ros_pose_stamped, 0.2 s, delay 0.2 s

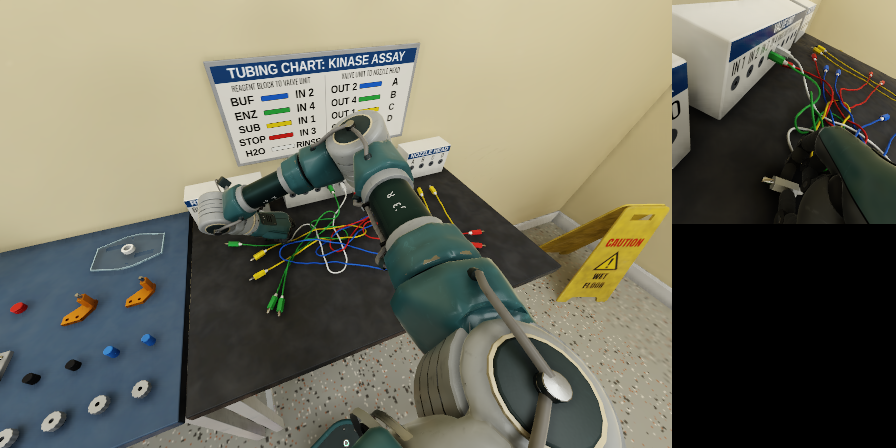R 574 -234 4, 22 -12 -97, -34 -94 4, 1, tips 13 37 105, 19 59 109, 6 46 62, -11 43 55, -22 42 50. Base. Head -41 46. Camera 115 -56 537, 53 -45 -72, -65 -76 0
pose: {position: {x: 0.5738, y: -0.2343, z: 0.0038}, orientation: {x: 0.977, y: -0.171, z: 0.122, w: 0.039}}
gripper: {position: 0.0008}
thumb: {thumb_x: 0.0133, thumb_y: 0.0366, thumb_z: 0.1049}
index: {index_x: 0.0194, index_y: 0.0592, index_z: 0.1085}
middle: {middle_x: 0.0063, middle_y: 0.0457, middle_z: 0.0624}
ring: {ring_x: -0.0106, ring_y: 0.0432, ring_z: 0.0553}
little: {little_x: -0.0221, little_y: 0.0420, little_z: 0.0501}
base: {forward: 0.0000, left: 0.0000, turn_left: 0.000}
head: {pan: -0.707, tilt: 0.804}

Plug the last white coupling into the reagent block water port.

pose: {position: {x: 0.5740, y: -0.2345, z: -0.0029}, orientation: {x: 0.977, y: -0.171, z: 0.122, w: 0.039}}
gripper: {position: 0.0000}
thumb: {thumb_x: 0.0184, thumb_y: 0.0463, thumb_z: 0.1010}
index: {index_x: 0.0204, index_y: 0.0481, index_z: 0.1021}
middle: {middle_x: 0.0063, middle_y: 0.0457, middle_z: 0.0628}
ring: {ring_x: -0.0102, ring_y: 0.0437, ring_z: 0.0555}
little: {little_x: -0.0220, little_y: 0.0420, little_z: 0.0511}
